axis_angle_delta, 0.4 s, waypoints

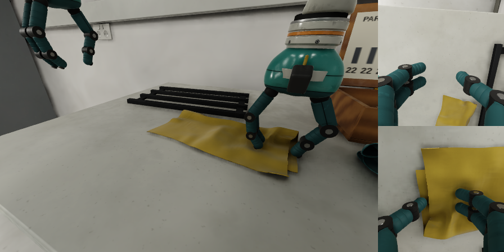R 461 -3 18, 0 3 -100, 11 99 3, 41, tips 0 -30 145, 12 29 146, -12 29 147. L 404 404 146, 1 0 -100, 100 1 1, 44, tips 0 31 146, 12 -30 147, -12 -30 146. Base. Head 25 26. Camera 187 39 162, 82 38 -44, 42 -91 0

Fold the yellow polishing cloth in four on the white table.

right position: 0.0 0.0 -0.3; rotation: 0.80 0.57 0.17 0.1; gripper: 3.2; thumb: 0.0 0.4 0.1; index: 0.0 -0.5 0.0; middle: 0.0 -0.5 0.0
left position: 0.1 0.0 0.0; gripper: 4.4; thumb: 0.0 0.0 0.0; index: 0.0 0.0 0.0; middle: 0.0 0.0 0.0
head: 0.0 -0.1
